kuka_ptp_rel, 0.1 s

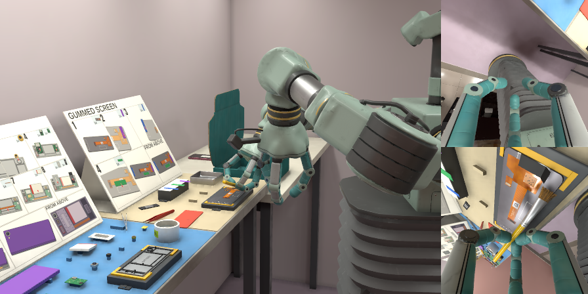R joints 74 66 -68 127 -127 75 63, 492 -225 43, 48 38 -79, -85 44 -30, 4, tips 0 -14 131, 7 6 131, -4 6 131. L joints 111 57 -82 120 -98 112 -16, 380 215 165, 0 -26 -97, 68 -71 19, 30, tips 0 23 147, 20 -12 146, -20 -11 146. Torso joints 251. Camera 416 1206 458, 8 -98 -20, -100 -8 -1

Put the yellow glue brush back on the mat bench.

R: PTP_REL {A1 2.47, A2 -1.47, A3 -0.63, A4 -1.75, A5 1.12, A6 3.56, A7 -2.42}
R: GRIP(0.0)
L: GRIP(29.8)
